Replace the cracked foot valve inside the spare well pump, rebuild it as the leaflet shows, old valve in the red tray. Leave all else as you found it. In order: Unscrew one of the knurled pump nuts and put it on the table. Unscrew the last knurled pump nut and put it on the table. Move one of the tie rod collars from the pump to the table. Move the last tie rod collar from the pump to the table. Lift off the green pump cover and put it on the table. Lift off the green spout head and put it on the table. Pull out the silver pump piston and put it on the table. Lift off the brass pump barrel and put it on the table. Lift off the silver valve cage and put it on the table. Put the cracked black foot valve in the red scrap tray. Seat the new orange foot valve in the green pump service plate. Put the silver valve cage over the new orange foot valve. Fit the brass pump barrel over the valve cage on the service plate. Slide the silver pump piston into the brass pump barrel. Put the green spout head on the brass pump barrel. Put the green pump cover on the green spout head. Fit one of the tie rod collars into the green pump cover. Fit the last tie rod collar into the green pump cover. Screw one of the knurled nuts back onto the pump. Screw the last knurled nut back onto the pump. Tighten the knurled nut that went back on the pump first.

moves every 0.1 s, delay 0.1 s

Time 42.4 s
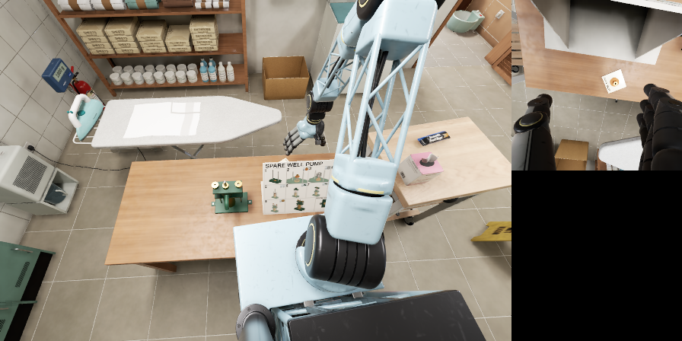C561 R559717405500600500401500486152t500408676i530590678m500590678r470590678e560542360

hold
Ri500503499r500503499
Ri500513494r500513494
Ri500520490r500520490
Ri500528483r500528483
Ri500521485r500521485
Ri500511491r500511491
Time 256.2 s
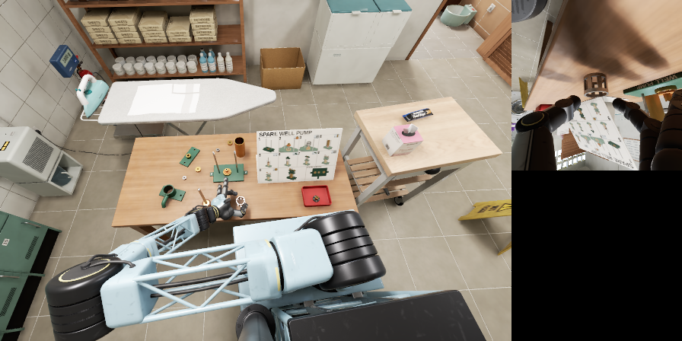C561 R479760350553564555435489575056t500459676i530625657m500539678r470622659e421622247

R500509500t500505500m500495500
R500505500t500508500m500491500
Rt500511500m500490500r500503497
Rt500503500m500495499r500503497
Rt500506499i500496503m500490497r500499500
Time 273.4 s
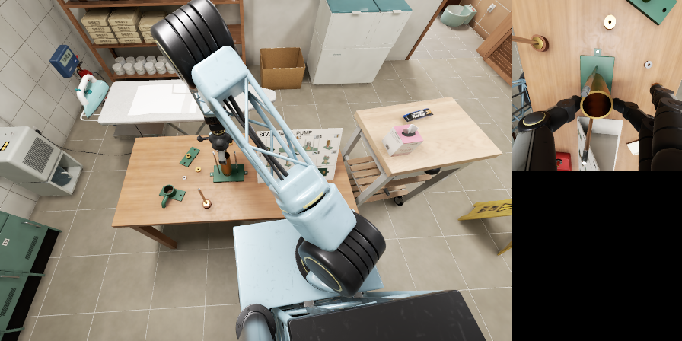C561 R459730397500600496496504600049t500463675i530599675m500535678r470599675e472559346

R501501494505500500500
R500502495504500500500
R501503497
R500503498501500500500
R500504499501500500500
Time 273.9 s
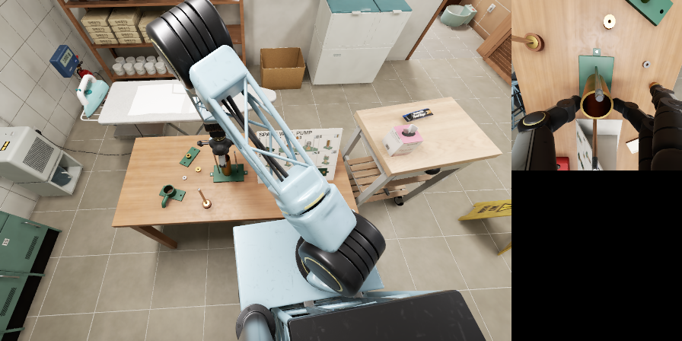C561 R460732395500600502496498600049t500463675i530599675m500535678r470599675e471559344

R500504499
R501504499501500500500
R500503499
R500503499
R500504500
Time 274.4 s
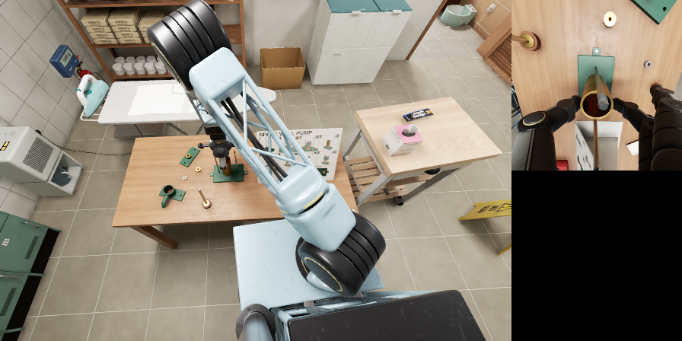C561 R459735395500600503496497600049t500463675i530599675m500535678r470599675e470561345

R501504500
R501504500
R500504500
R500503500
hold
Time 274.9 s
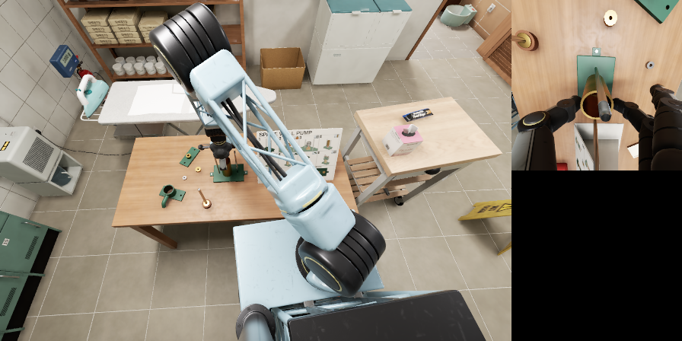C561 R459738395500600503496497600049t500463675i530599675m500536677r470599675e470562347

R500498500
hold
hold
hold
hold
hold
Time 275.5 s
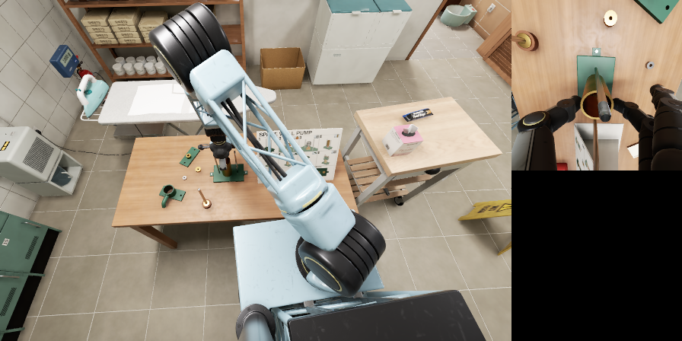C561 R459737395500600503496497600049t500463675i530599675m500535678r470599675e470562346

R501500499500499500500t500516496m500474493
Rt500501500m500497500
R501500500500499500500t500499500m500500501
Rm500500499
Rt500500499m500500499
Rt500500499m500501500
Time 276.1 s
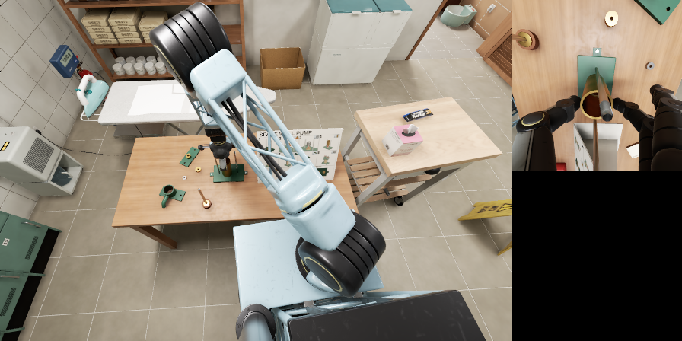C561 R459737395500600503494497600054t500460675i530599675m500538678r470599675e470562347

Rt500497500m500504500
Rt500493500i500512492m500507500r500512492
Rt500492501i500519488m500506500r500515491
Rt500495501i500519487m500503500r500516490
R500497499t500502501i500515488m500498501r500516487
R500484499t500507500i500508493m500494500
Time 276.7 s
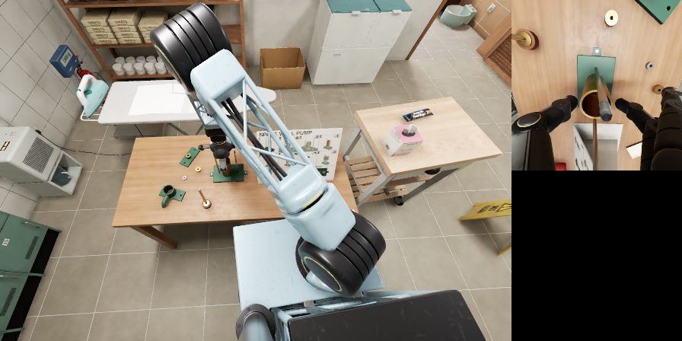C561 R459737395500600503494497600067t500453676i530618663m500544678r470616665e470562346

R500469499t500510500m500490500
R500458498t500512500m500489500
R501458494t500512500m500488500
R501468490500502500500t500512500m500489500
R501480484500506500500t500503499i500501499m500494499r500505495
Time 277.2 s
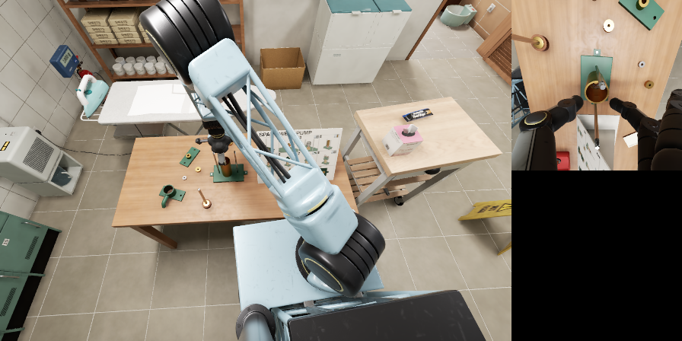C561 R460721394500600504494496600039t500467676i530623658m500530678r470619662e473548337

R500490472500511500500t500512496i500498501m500481494r500503498
R498494461500516499500t500502500i500501498m500498500r500506495
R491496454500518499500t500502500m500497500r500505495
R483496455501518499500t500511497i500502498m500486495r500500499
R476496459501518500500t500500501i500506495m500503501r500502498
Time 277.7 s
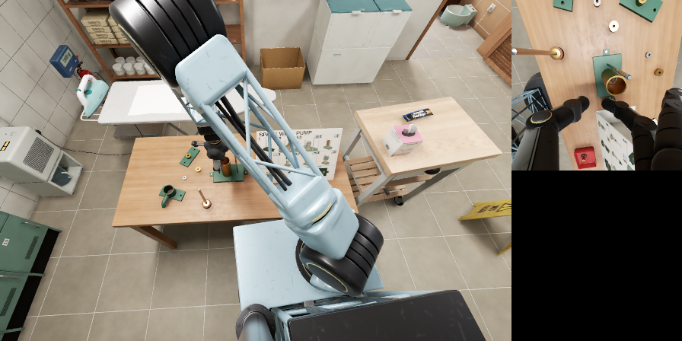C561 R457716376501600504519495598022t500475675i530619662m500519677r470623658e467542321

R471495461501518500500i500505496
R468493462500518500500m500511504e481497459
R467493462500518499500i500503497e486496463
R470494465501517499500e487498464
R473496469501515500500e485502463
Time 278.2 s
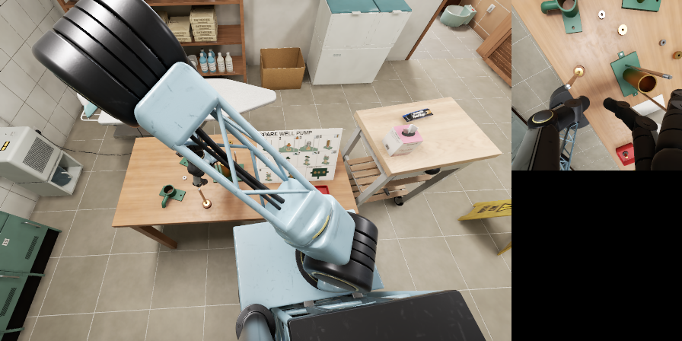C561 R442713356503600505549494587024t500475676i530623658m500522678r470625656e458541301

R481501478500510500500e487504475
R490506488500505500500
R497507497500502500500
R500505499
hold
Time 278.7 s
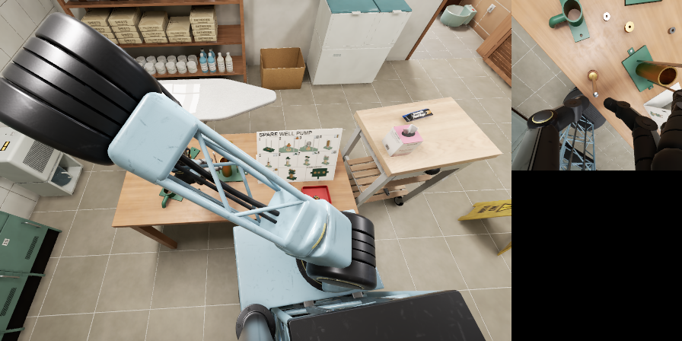C561 R435715348504600506560493579024t500475676i530625657m500523678r470625656e453543294

hold
hold
hold
hold
R500515501
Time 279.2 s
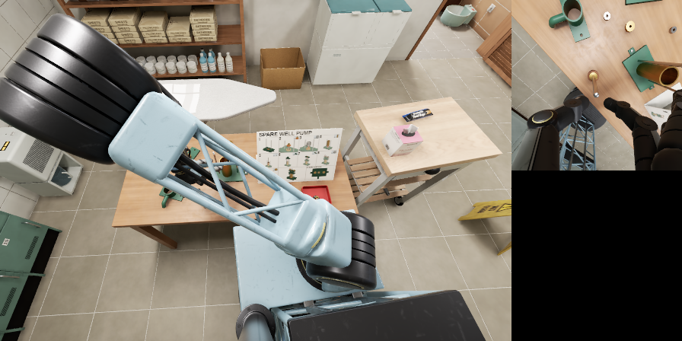C561 R435715348504600506560493580024t500475676i530625657m500523678r470625656e453543294

R500532501
R500546501
R500548501
R501541500
R501530500t500501500m500499500
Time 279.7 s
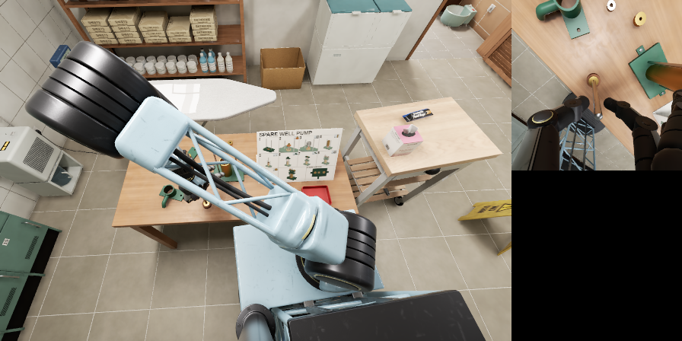C561 R435735348505600505560493580024t500475676i530625657m500523678r470625657e446558306

R500516501t500504500m500495500
R500507500
Rt500504500m500495500
Rt500504500m500495500
Rt500504500m500495500
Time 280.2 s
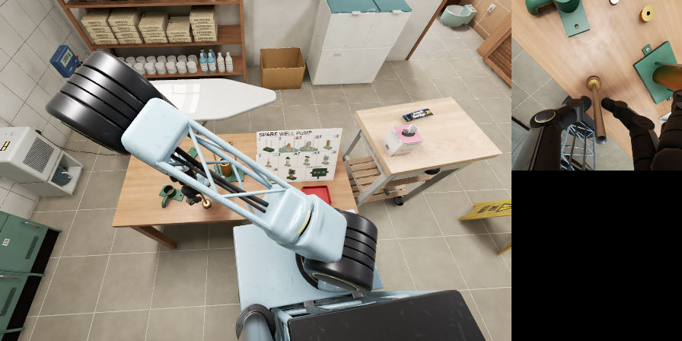C561 R435740349504600506560493580014t500479676i530625657m500517678r470625657e445561309

Rt500504500m500495500
Rt500504500m500495500
Rt500501499m500496498r500499501
Rt500507497i500495504m500488494r500495505
Rt500512495i500493506m500480490r500493506
Rt500514494i500493506m500478490r500493506
